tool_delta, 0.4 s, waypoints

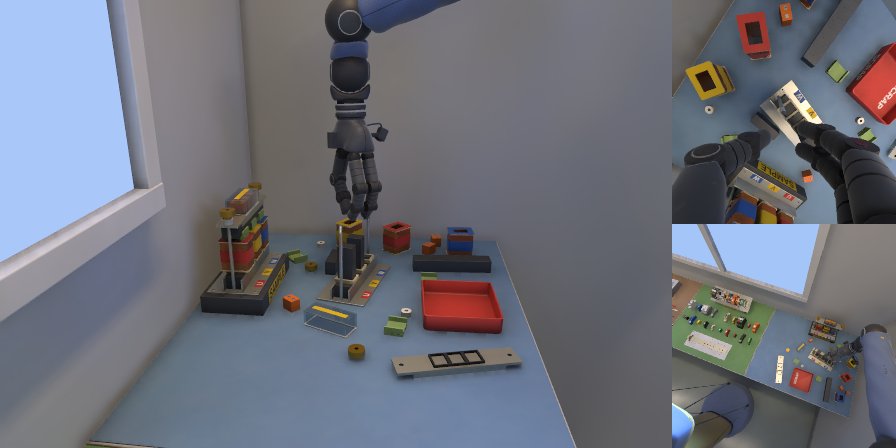R 29 330 1026, 1 100 -9, 47 -9 -88, 32, tips 0 -28 177, 15 26 178, -15 26 178. Base. Camera 1322, 0 34 94, 100 1 0

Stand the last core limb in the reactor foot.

R498488514493498550501t500500500i500500500m500500500 B500500500
